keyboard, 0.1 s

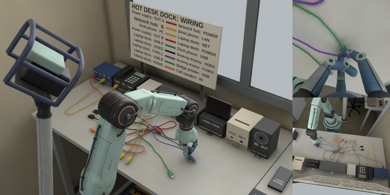R 97 1146 1182, 1 100 1, 75 0 -67, 14, tips 0 29 102, 9 5 147, -5 2 147. Base. Camera 1179, -4 58 81, 100 7 0

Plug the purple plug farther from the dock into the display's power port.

> d1 f1 x1
